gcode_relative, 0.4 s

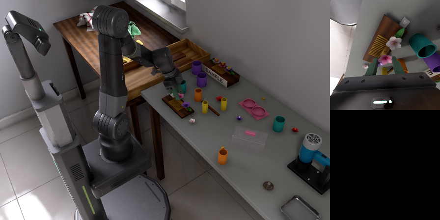R 442 30 68, 19 -28 -94, 81 58 0, 40. Base. Camera -240 -916 1068, 39 62 -69, 82 -57 -5

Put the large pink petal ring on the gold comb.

G91 G1 X-0.2 Y-1.0 Z-2.4 A0.0 B0.0 C0.0 S35.6
